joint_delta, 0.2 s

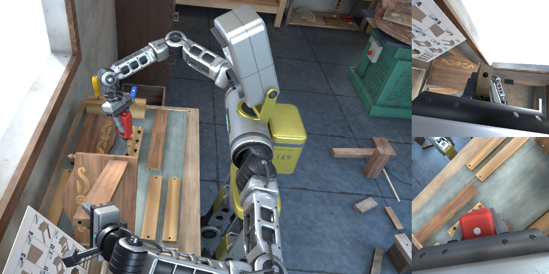R joints 102 38 -117 77 -56 83 61, 464 -212 209, -32 20 -93, 52 86 0, 42. L joints 101 89 -85 93 -36 62 -163, 465 369 444, 55 -74 -38, -1 -46 89, 18. Torso joints 465. Base. Camera 282 883 1166, -9 -74 -67, -99 2 11

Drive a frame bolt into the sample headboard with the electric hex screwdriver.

R497499499498498498499490 L501501501501495499503482 B500500500
